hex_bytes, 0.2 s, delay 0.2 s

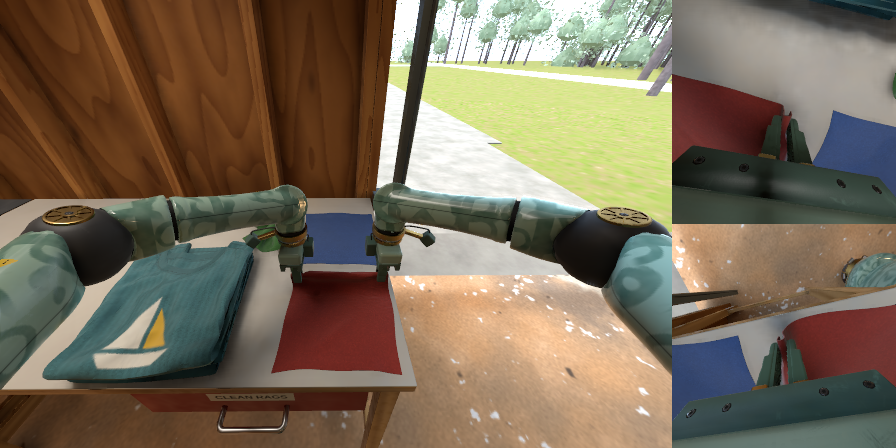R 112 448 411, 0 100 2, 0 2 -100, 10. L -96 455 413, 1 100 1, -1 -1 100, 10. Base. Head 0 36. Camera 1318, 0 58 81, 100 0 0

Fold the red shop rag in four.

7FA88175987A800802F3880876D7657917FE7FFF38800800800800800
